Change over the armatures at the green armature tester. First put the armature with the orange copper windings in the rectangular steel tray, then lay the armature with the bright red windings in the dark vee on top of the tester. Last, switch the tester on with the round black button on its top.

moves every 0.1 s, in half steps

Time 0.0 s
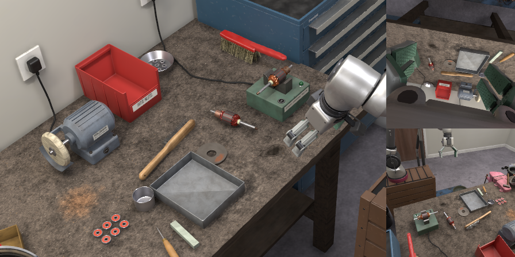C543 R538759515474590536421502438112

R503498499
R504500512498504499500
R505502534496508501500
R506506560493514502500
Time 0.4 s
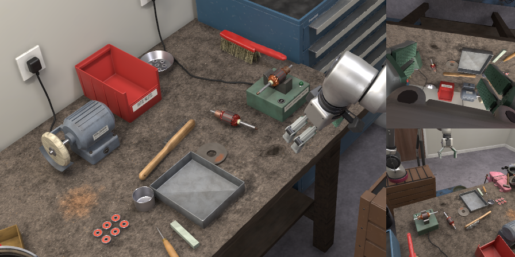C543 R538760520476591535419500442112

R507510579490522503500
R510512591487528502500
R510512595486530503500
R508512594485532505500
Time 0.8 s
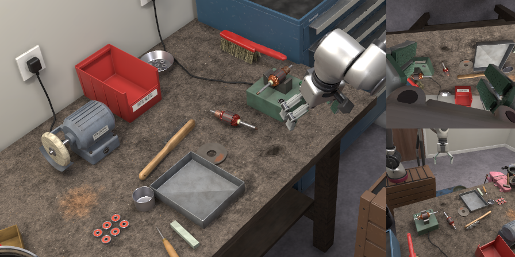C543 R539763537480593530410495457112

R508512590485534505500
R508512588485534505500
R508510584487532508500
R508510584488532510500
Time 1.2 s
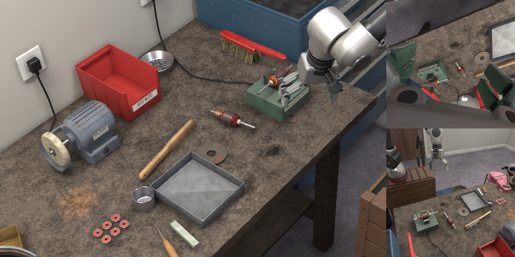C543 R541767558483596523402486484112

R506510583488534510464
R507510581488534510500
R507510581490532511500
R506510583489532513500
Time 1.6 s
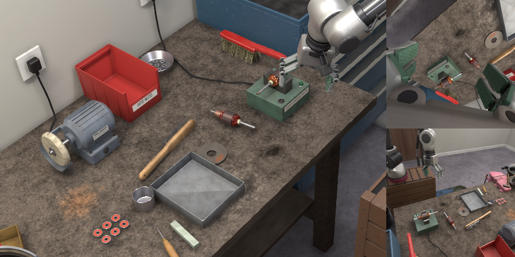C543 R542770576480596517403478510101

R505512585491534514500
R507512587493534514500
R506512589493532514500
R506512594494532517500
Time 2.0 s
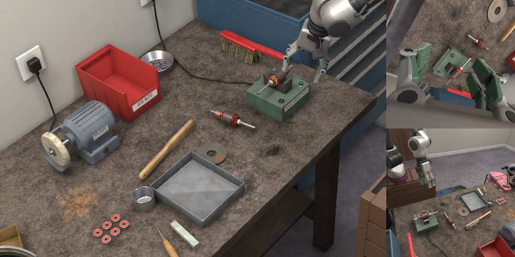C543 R543773595474595515411470535076

R507512598494534517500
R508512596496532516500
R506512594497528514500
R505512585500522511500
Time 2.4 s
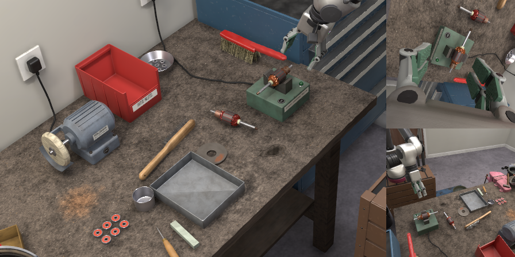C543 R544776615467593517425463555076

R505510574501518509500
R503506561502514507500
R503504550502512507500
R504502531
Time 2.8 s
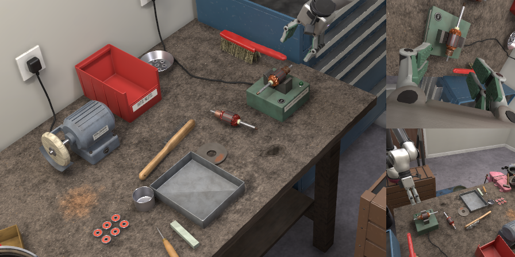C543 R545778627464591520432459562076

R502500511
hold
hold
hold
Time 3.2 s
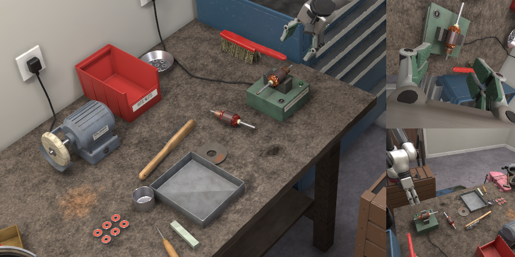C543 R545778628464591521432459561076

hold
R501494498
R501494496
hold
hold
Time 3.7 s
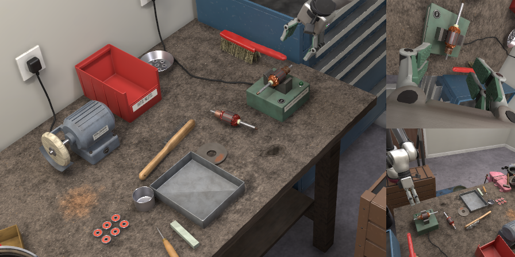C543 R545778628464591521432459561076

R499498497500502500460
R486506491498502499460
R471514481497500497460
R457522472494500494500
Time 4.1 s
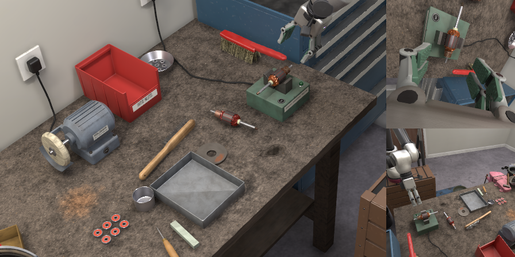C543 R542780626465592520432461562076

R447526464491500490500
R443530462491500490461
R445532465490500492500
R448538468493500495500
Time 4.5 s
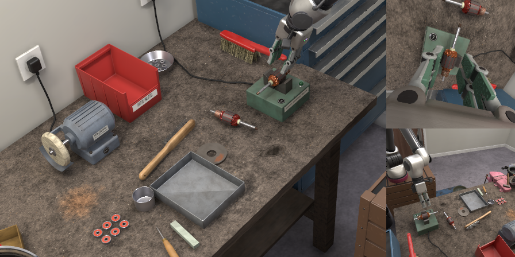C543 R530786619472595514430470565036

R450544473495500496500
R461548484
R470550494
R481546499
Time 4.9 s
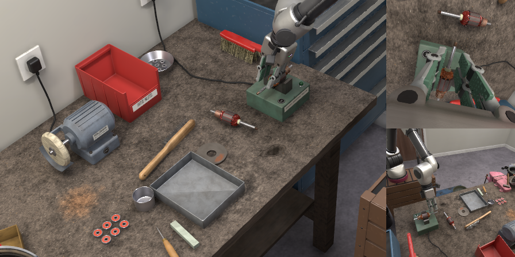C543 R521797615475596512430473566026

R488540504
R494530504
R497520503
R500508500
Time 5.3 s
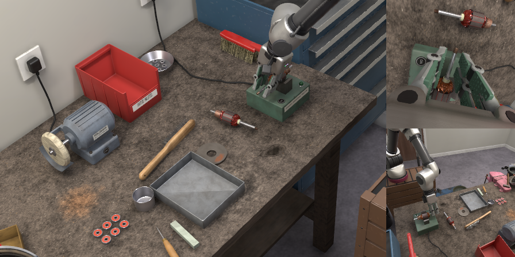C543 R519805616474596512430473566026

R500500500
hold
R501496498500500500474
hold
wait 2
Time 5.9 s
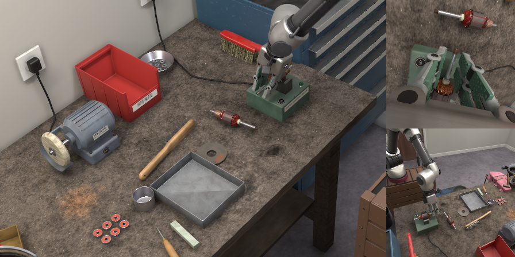C543 R518805616474596512430473566026

hold
hold
R504498499
hold
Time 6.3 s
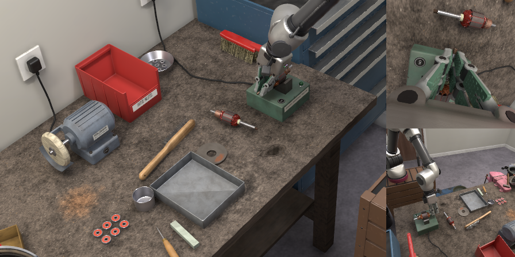C543 R518805616474596512429472565008

hold
R503490499
R503480499
R503464499
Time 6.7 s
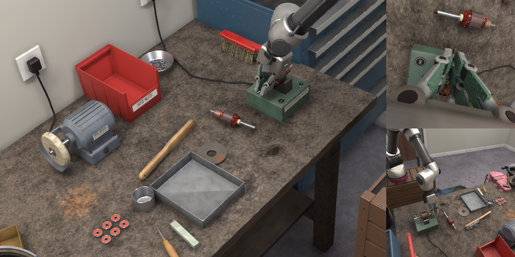C543 R518804616474596512430473566008

R503452499
R503436499
R503432499
R501452498
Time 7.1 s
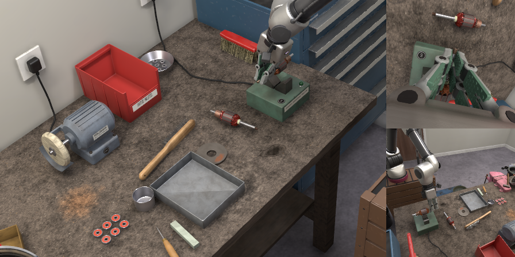C543 R519792616474596512430473566008

hold
hold
hold
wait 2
R504494501503500499500
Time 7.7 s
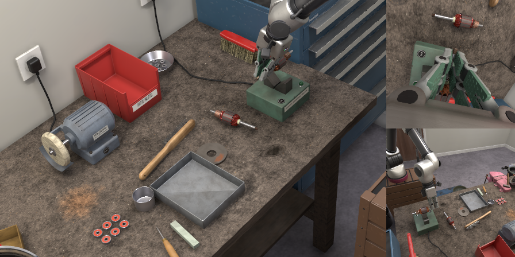C543 R518791616474596512430473566008

hold
hold
hold
R498476493501504498500
R491462484499508497500
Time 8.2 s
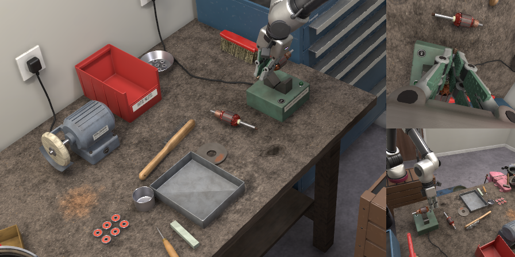C543 R518789616474596512431473567008

R469472463498512499500
R447494440497516501500
R436506426497522501500
R431508420497524503500
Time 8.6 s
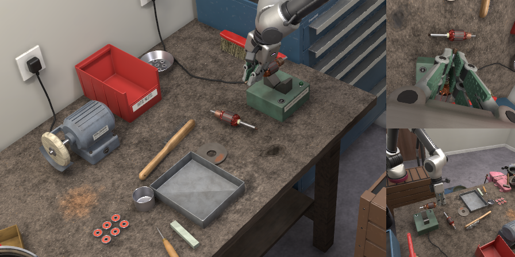C543 R508787605476596513440475576008

R430508417494526504500
R431504415491528501500
R432500418488530498500
R433500420484530496500
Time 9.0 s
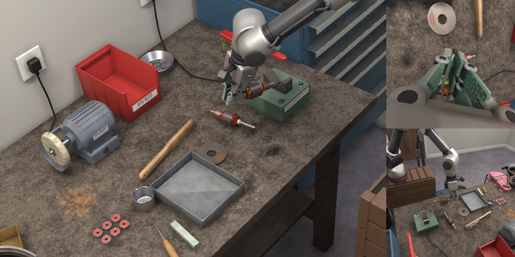C543 R493789588478597512458479588008

R438500424480530497500
R443500428476528496500
R445502433474526495500
R449504437472524494500
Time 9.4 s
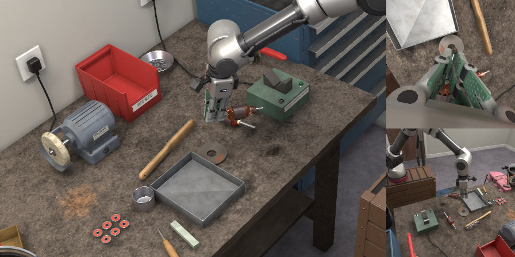C543 R480790572482598500478495597008

R452508440470522494500
R453510442470520495500
R454514445469520497500
R454520445467520497500
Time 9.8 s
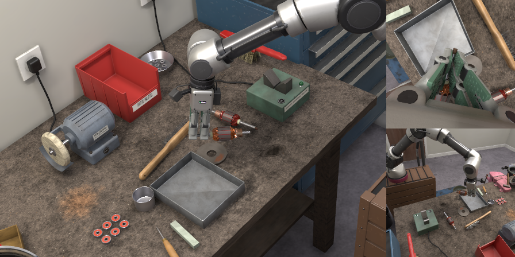C543 R469794559484597483495517598008

R455530448467518497500
R458538451468518499500
R464540457472516501500
R472540466476514502500
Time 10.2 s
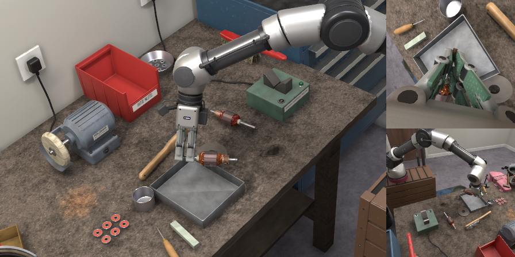C543 R460803548482592464508537592008

R483538481482510502500
R494532494487508502500
R500516500
hold
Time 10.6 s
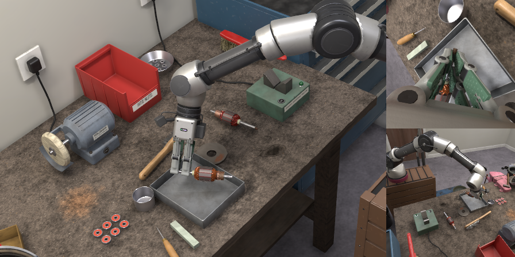C543 R457811545478588457513546588008

R504494501
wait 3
R504494501
hold
hold
R504494501499500497500
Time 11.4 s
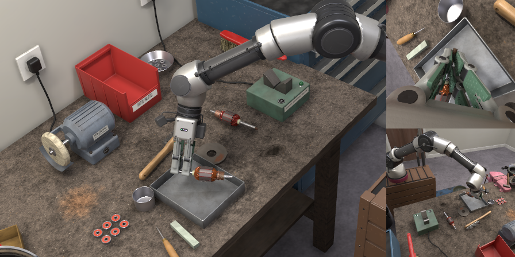C543 R457811546478588457513546588008

hold
R504494501498500499500
R502502501
R499516502
